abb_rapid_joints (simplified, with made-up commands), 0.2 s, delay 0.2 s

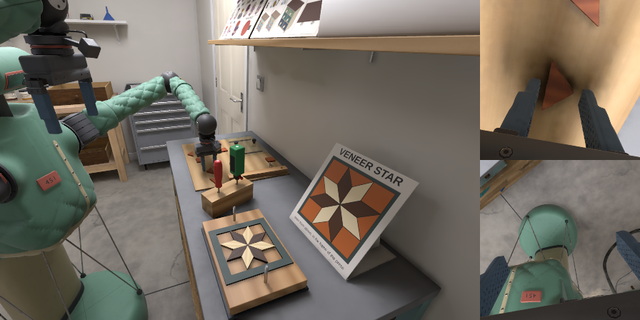R joints 136 55 -86 126 -43 105 -101, 429 -204 410, 0 0 -100, 0 -100 0, 110. L joints 119 58 -121 125 99 -77 -5, 623 271 33, 0 0 -100, -92 -39 0, 41. Torso joints 525. Camera 783 -667 553, -2 89 -45, 100 2 0
T_ROB_R: MoveAbsJ [136.3,55.0,-86.3,126.2,-42.9,105.5,-101.1], v10, fine, tool0;
T_ROB_R: g_MoveTo 110.0;
T_ROB_L: MoveAbsJ [119.3,58.0,-120.8,125.2,99.0,-76.8,-4.9], v10, fine, tool0;
T_ROB_L: g_MoveTo 41.0;
Set_torso [524.6];

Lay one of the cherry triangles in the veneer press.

T_ROB_L: MoveAbsJ [118.8,58.1,-120.9,125.3,98.4,-76.4,-4.8], v10, fine, tool0;
